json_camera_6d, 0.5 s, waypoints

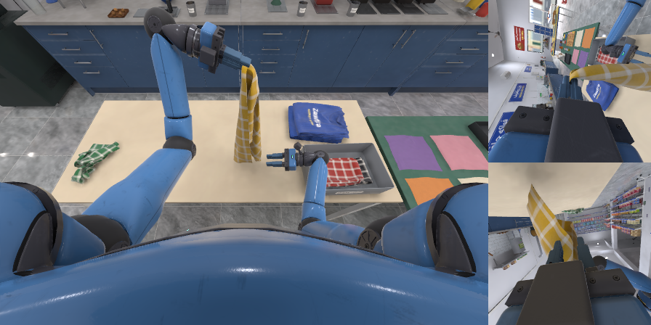R 121 -10 784, -95 3 30, -12 88 -46, 30. L 4 -271 448, 94 29 19, -31 44 84, 3. Base. Head 0 62. Camera 863, 0 -47 -88
{"right": {"position": [0.121, -0.010, 0.784], "rotation": [0.278, 0.476, 0.834, -0.116, 0.879, -0.463], "gripper": 0.030}, "left": {"position": [0.004, -0.271, 0.448], "rotation": [-0.155, 0.848, -0.506, -0.310, 0.445, 0.840], "gripper": 0.003}, "base": [0.000, 0.000, 0.000], "head": [0.002, 1.083]}

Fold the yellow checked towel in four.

{"right": {"position": [0.122, -0.009, 0.783], "rotation": [0.278, 0.476, 0.835, -0.115, 0.879, -0.463], "gripper": 0.030}, "left": {"position": [0.004, -0.271, 0.447], "rotation": [-0.155, 0.849, -0.506, -0.310, 0.445, 0.840], "gripper": 0.004}, "base": [0.000, 0.000, 0.000], "head": [0.002, 1.083]}
